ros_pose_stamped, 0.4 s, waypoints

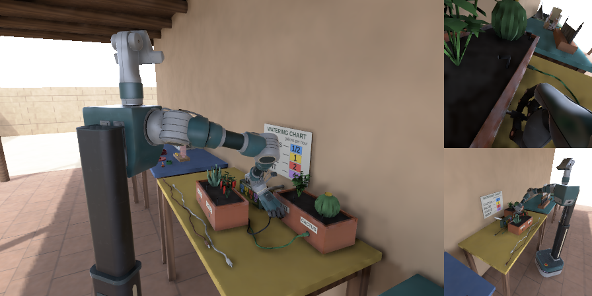R 480 -454 32, 24 -25 -94, -73 -69 -1, 1, tips 17 35 106, 20 58 107, 6 45 63, -10 43 55, -22 42 51. Base. Camera -608 -580 626, 91 35 -23, 36 -93 -1
pose: {position: {x: 0.4798, y: -0.4542, z: 0.0320}, orientation: {x: 0.904, y: -0.389, z: 0.164, w: 0.066}}
gripper: {position: 0.0015}
thumb: {thumb_x: 0.0174, thumb_y: 0.0348, thumb_z: 0.1062}
index: {index_x: 0.0198, index_y: 0.0576, index_z: 0.1073}
middle: {middle_x: 0.0063, middle_y: 0.0450, middle_z: 0.0626}
ring: {ring_x: -0.0098, ring_y: 0.0428, ring_z: 0.0555}
little: {little_x: -0.0216, little_y: 0.0415, little_z: 0.0509}
base: {forward: 0.0000, left: 0.0000, turn_left: 0.000}

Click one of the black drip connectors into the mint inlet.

pose: {position: {x: 0.4863, y: -0.4506, z: 0.0290}, orientation: {x: 0.903, y: -0.389, z: 0.168, w: 0.065}}
gripper: {position: 0.0000}
thumb: {thumb_x: 0.0209, thumb_y: 0.0495, thumb_z: 0.0988}
index: {index_x: 0.0225, index_y: 0.0415, index_z: 0.0962}
middle: {middle_x: 0.0064, middle_y: 0.0450, middle_z: 0.0628}
ring: {ring_x: -0.0099, ring_y: 0.0431, ring_z: 0.0551}
little: {little_x: -0.0212, little_y: 0.0416, little_z: 0.0512}
base: {forward: -0.0001, left: -0.0001, turn_left: -0.001}
